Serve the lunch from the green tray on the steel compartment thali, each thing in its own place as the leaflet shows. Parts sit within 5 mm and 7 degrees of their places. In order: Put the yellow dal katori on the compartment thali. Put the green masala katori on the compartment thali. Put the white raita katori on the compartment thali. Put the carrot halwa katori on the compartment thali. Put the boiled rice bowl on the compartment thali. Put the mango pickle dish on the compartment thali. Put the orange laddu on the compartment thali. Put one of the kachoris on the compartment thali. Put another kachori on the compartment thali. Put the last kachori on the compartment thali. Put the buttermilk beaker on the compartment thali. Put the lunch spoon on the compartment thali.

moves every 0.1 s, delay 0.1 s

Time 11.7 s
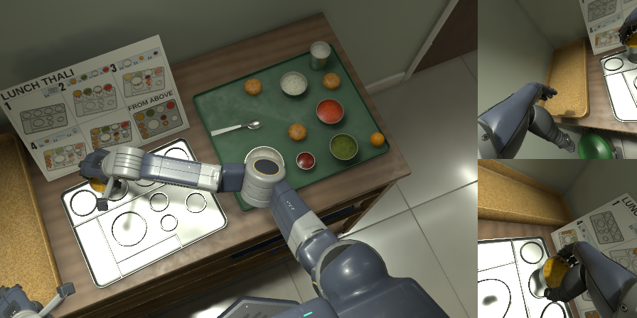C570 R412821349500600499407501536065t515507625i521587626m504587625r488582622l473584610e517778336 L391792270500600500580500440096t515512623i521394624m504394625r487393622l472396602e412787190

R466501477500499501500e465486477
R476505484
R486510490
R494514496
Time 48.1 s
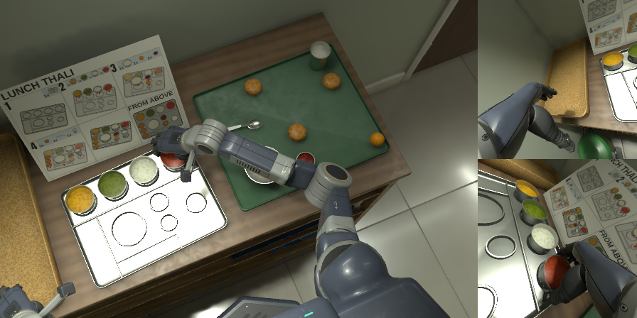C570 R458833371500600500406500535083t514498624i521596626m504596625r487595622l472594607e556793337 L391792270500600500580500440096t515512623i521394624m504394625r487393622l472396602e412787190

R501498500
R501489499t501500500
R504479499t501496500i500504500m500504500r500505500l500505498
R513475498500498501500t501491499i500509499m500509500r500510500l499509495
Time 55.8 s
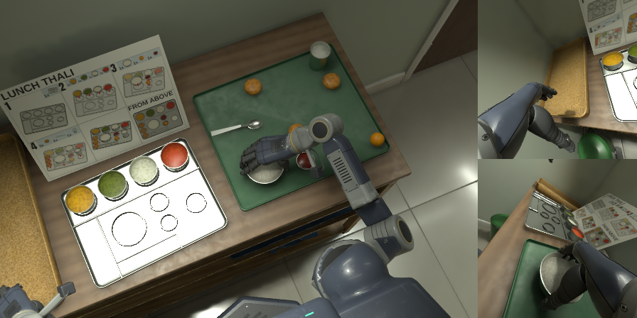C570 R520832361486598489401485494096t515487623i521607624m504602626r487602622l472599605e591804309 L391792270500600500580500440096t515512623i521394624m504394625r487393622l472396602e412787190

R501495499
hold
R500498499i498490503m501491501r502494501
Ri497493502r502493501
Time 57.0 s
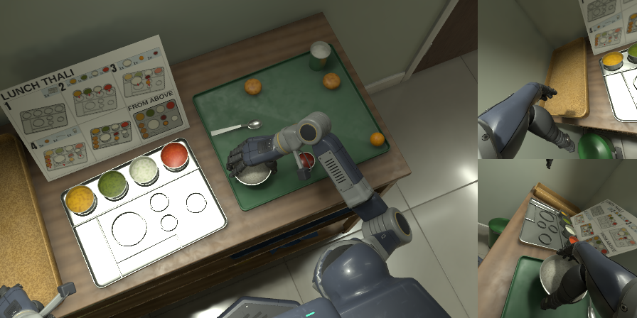C570 R509823356486598489401485495096t515490623i522601626m504602626r486602621l471600605e590802313 L391792270500600500580500440096t515512623i521394624m504394625r487393622l472396602e412787190

R453500476e481505509
R453500476500501501500e480504510
R454500477501502501500l502498501e478502512
R454501477e476501513
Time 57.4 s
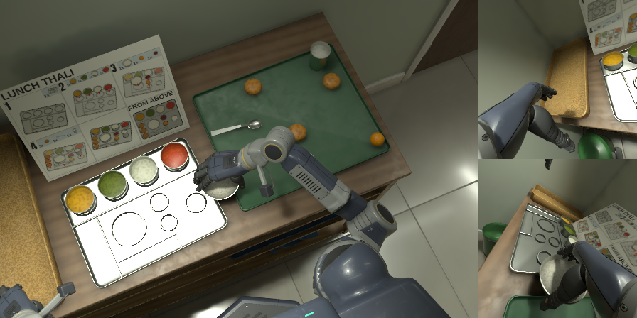C570 R487824346486598489401485496096t515488623i522602626m504602626r487602621l471599605e582804317 L391792270500600500580500440096t515512623i521394624m504394625r487393622l472396602e412787190

R453500476e473500515
R453500476500501501500e471498515
R454500477500502501500e469497515
R454500478e466496514
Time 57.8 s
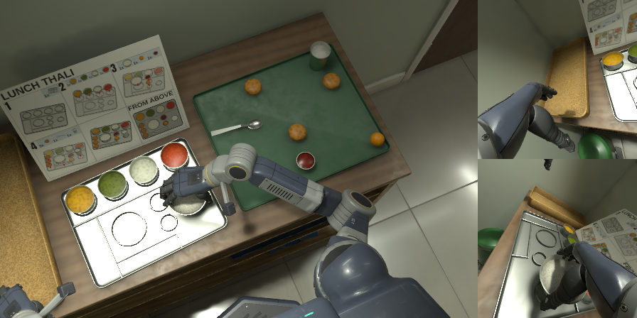C570 R466825336486598489401485497096t515488623i522602626m504602626r487602621l472599605e571804324 L391792270500600500580500440096t515512623i521394624m504394625r487393622l472396602e412787190

R454500478e463494513
R454500477501502500500e461492511
R454500478t497522504i496493502l501497501e459491509
R455500479e460491506
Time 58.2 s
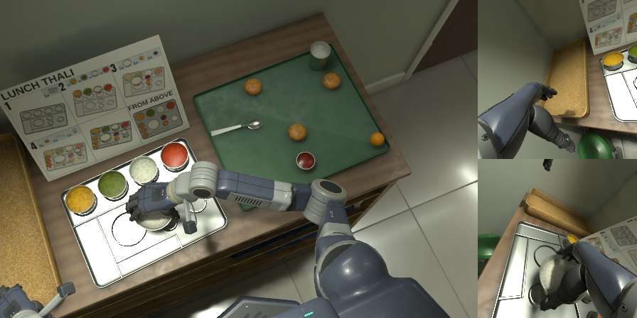C570 R445825326486598489401486499096t515488623i522602626m504602626r487602621l471599605e554801330 L391792270500600500580500440096t515512623i521394624m504394625r487393622l472396602e412787190

R464500483501501501500e467493503
R475502488i496494501l501503498e477495500
R486507494500501501500e488499497
R495510498500501501500e496502496
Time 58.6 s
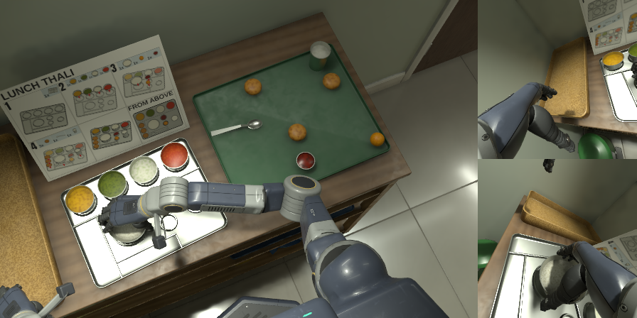C570 R430827320486598490401486500096t514488623i521601626m504602626r487602621l472600604e539798332 L391792270500600500580500440096t515512623i521394624m504394625r487393622l472396602e412787190

R500506500i496496501r503492502l500505497
R501501500
hold
hold
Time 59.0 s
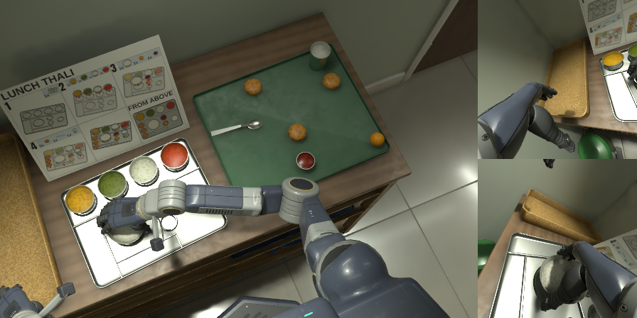C570 R429829320485598490401485501096t514488623i521602625m504602626r487602622l472605601e538798330 L391792270500600500580500440096t515512623i521394624m504394625r487393622l472396602e412787190

hold
hold
R502498500t500522504m502490501
hold
R502498500
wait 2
R500500499494500498500
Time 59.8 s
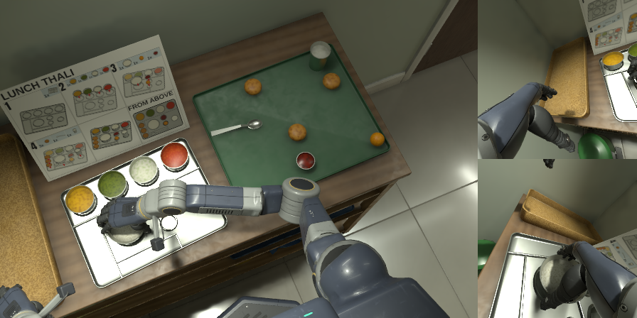C570 R429829320485598490401485501096t515489623i521603625m504603626r487603622l472606601e539798330 L391792270500600500580500440096t515512623i521394624m504394625r487393622l472396602e412787190

R500501499489500496500
R500504500490500496500
R500507499494500498500t498515503i497496501m501491501r502493502
R501505499497500499500t499505501i499499500m500497500r501498501
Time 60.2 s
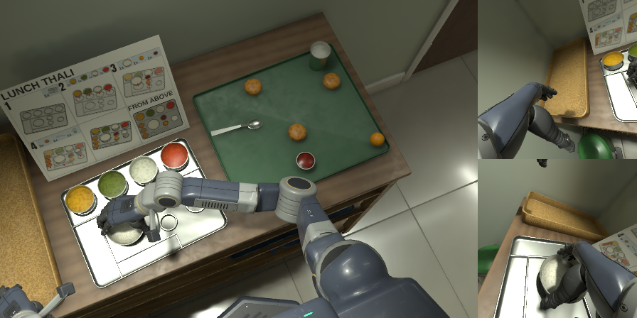C570 R429831319490597477401490503096t515489623i521603625m504603626r487603622l472606601e537798331 L391792270500600500580500440096t515512623i521394624m504394625r487393622l472396602e412787190

Rt500499500i500501500m500501500r500501500
Rt500498500i500502500m500503500r500502500l500502498
Rt500498500i500503499m500504499r500503500l500504497
Rt500499500i500504498m500505498r500504499l500505497
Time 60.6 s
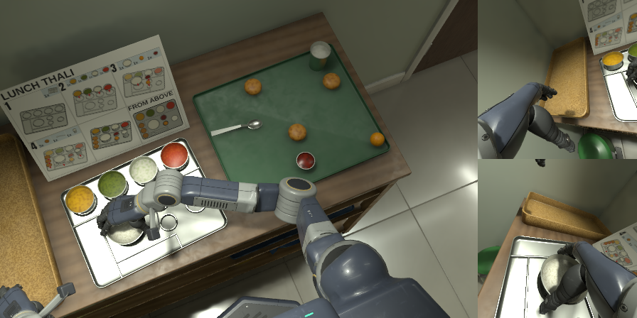C570 R429832319490596475400490503096t515484622i521605624m504605626r486606622l472607600e536798330 L391792269500600500580500440096t515512623i521394624m504394625r487393622l472396602e412787190

Rt500491495i500511493m500512493r501510495l500510493
Rt498490493i500512493m500509495r501510494
Rt498492493i500507496l500503497
Rt500498498m500502499l500499501
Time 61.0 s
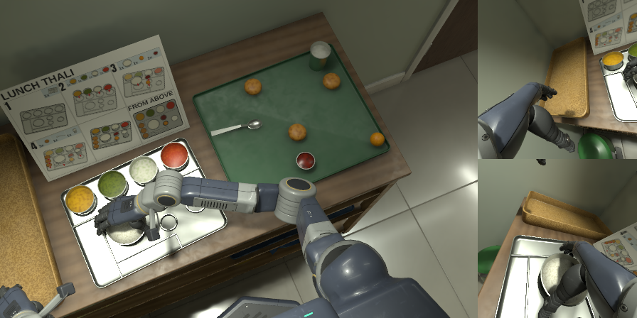C570 R429832319490596475400491503096t514475616i521616618m504615620r487616617l472616593e536798330 L391792270500600500580500440096t515512623i521394624m504394625r487393622l472396602e412787190

Rt501502501l500498502
Rt503502501
R501498499t503503502
R501492499t500502501
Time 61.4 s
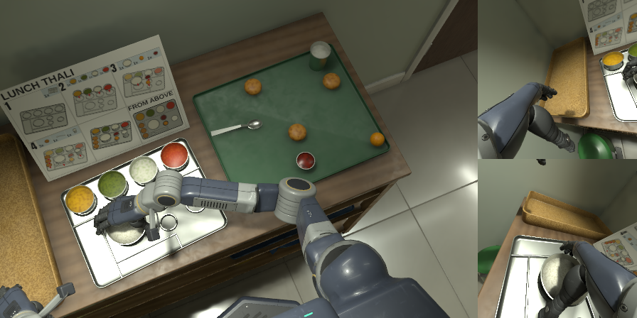C570 R429832319490596475400491503096t515476617i521616618m504616620r487617615l472614595e536798330 L391792269500600500580500440096t515512623i521394624m504394625r487393622l472396602e412787190

R501483500
R501474500
R501470500
R501474500e496488509
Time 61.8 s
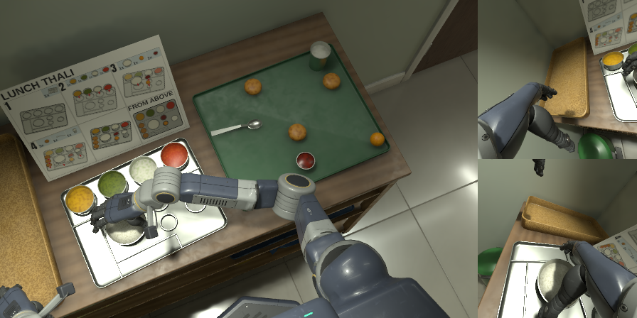C570 R429824319490596475400491503096t515478618i521616618m504616620r487617615l472614595e535796332 L391792270500600500580500440096t515512623i521394624m504394625r487393622l472396602e412787190

R502481499e497490508
R502490500
hold
hold
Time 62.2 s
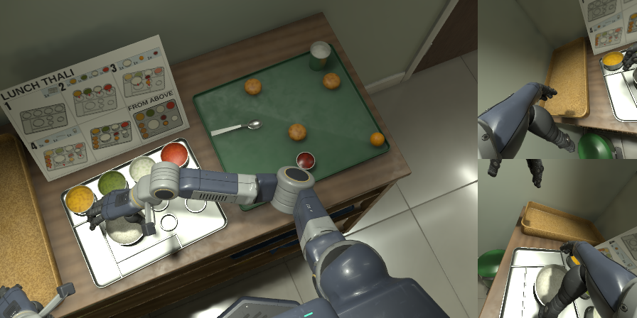C570 R429817319490596475400491503096t515478618i521616618m504617620r487617615l472614595e534792335 L391792270500600500580500440096t515512623i521394624m504394625r487393622l472396602e412787190

hold
R501502500504502502500t499496497i500504497m500504497r500504497l500503497
R502504501507503503500
R502507502509504503500r500503498l500503497
R502511502510505503500t501499499
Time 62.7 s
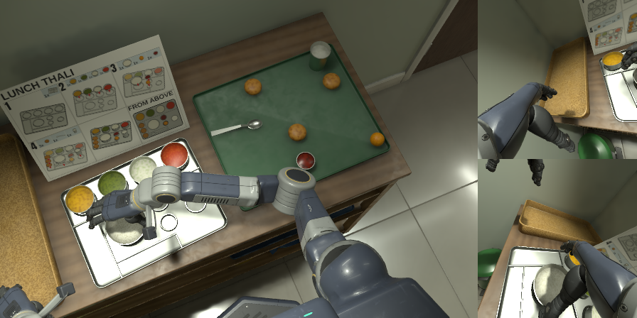C570 R429818319488597481401488505096t514475616i521619616m504619617r487620613l472614595e536793334 L391792270500600500580500440096t515512623i521394624m504394625r487393622l472396602e412787190

R502515502507503503500
R502518501
R501519500
R501519500
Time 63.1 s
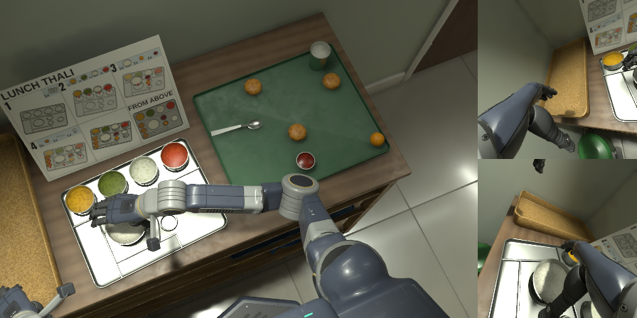C570 R429823321484598491401485508096t515474615i521620615m504620617r487621613l472615594e538797332 L391792269500600500580500440096t515512623i521394624m504394625r487393622l472396602e412787190

R501518500
R501515500
R502508499
R502502499
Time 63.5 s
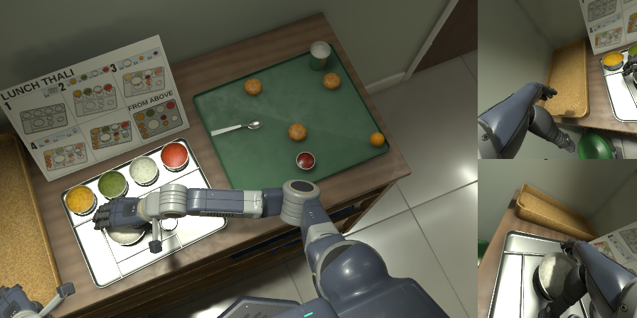C570 R429833321484598491401485508096t515474615i521620615m504620617r487621613l472615594e539800329 L391792270500600500580500440096t515512623i521394624m504394625r487393622l472396602e412787190

hold
R501499500t500502502i500495503m500496503r500495503l500496503
Rt500511507i500488508m500488508r500488508l500489508
Rt500512507i500488508m500488508r500488508l500489508
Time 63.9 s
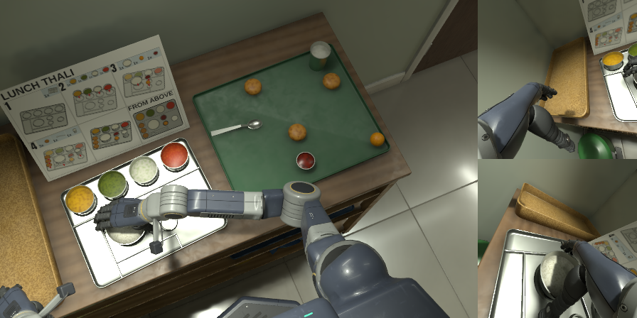C570 R429833321484598491401485508096t515474615i521619616m504620617r487620613l472614595e540801329 L391792269500600500580500440096t515512623i521394624m504394625r487393622l472396602e412787190

Ri500487506m500487505r500488506l499488507
Rt500497498i500490503m500487502r500487502l500491505
Rt500492495i500497501m500488501r500487501
Rt500493496m500494501r500493500l500501500
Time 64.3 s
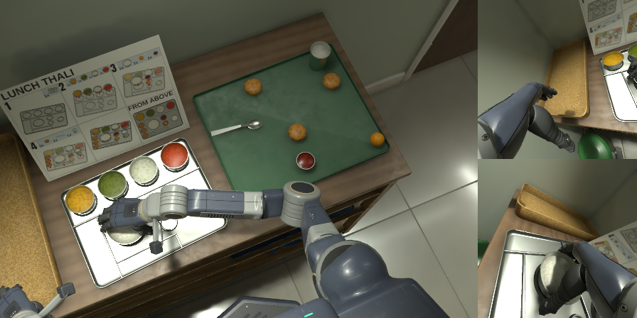C570 R429833321484598491401485508096t515483621i521606624m504604625r487604622l472598606e540800329 L391792269500600500580500440096t515512623i521394624m504394625r487393622l472396602e412787190

Rt500510503i499500500m500501500r501500500l500504498
Rt500519507i499495502m500500501r500503500
Rt500523507i500492502m500498500r500501500
Rt499518506i500491503m500493501r500495501l500502499
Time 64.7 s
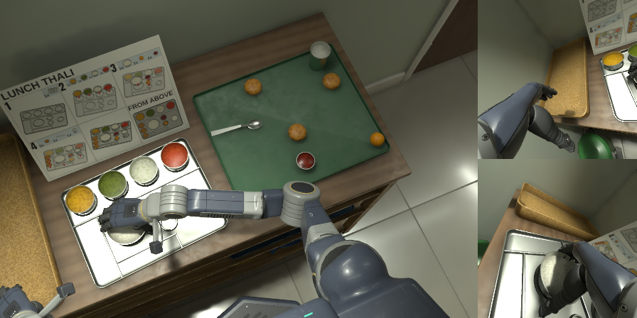C570 R429833321484598491401485508096t516482619i521608623m504603626r487602621l472599605e539800329 L391792269500600500580500440096t515512623i521394624m504394625r487393622l472396602e412787190

Rl500505497
hold
R501500500500500500500t499514504i500490503
Rl500503498
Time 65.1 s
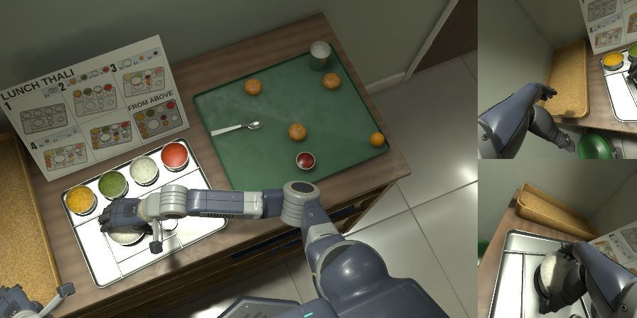C570 R429833321484598491401485508096t515484621i521607624m504602626r487601622l472604602e539800329 L391792270500600500580500440096t515512623i521394624m504394625r487393622l472396602e412787190

hold
hold
hold
R501501499t496508501i499488503
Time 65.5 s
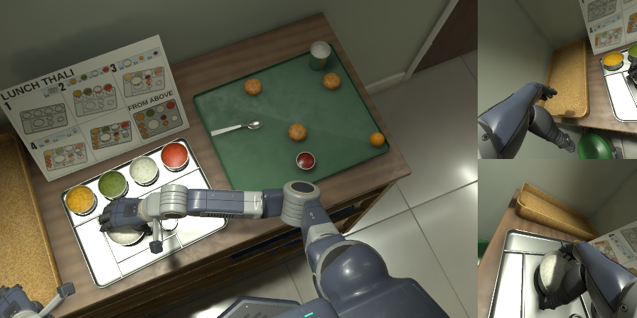C570 R429833321484598491401485508096t517489623i521608623m504603626r487601621l472606601e539800329 L391792270500600500580500440096t515512623i521394624m504394625r487393622l472396602e412787190

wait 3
R501501498t496507501r501494501
R501501497
R501501496
hold
